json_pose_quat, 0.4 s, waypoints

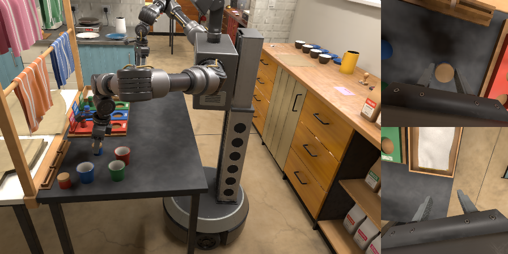R 441 -261 167, 10 1 -99, 49 -87 4, 61. L 525 370 35, 24 3 -97, 13 -99 0, 48. Base. Camera 171 1295 722, -3 -85 -52, -100 0 5
{"right": {"position": [0.441, -0.261, 0.167], "rotation": [0.007, 0.966, 0.253, 0.050], "gripper": 0.061}, "left": {"position": [0.525, 0.370, 0.035], "rotation": [0.008, -0.991, -0.066, -0.119], "gripper": 0.048}, "base": [0.000, 0.000, 0.000]}

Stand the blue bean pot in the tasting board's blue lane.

{"right": {"position": [0.441, -0.262, 0.167], "rotation": [0.005, 0.966, 0.252, 0.056]}, "left": {"rotation": [0.008, -0.990, -0.065, -0.121], "gripper": 0.040}}
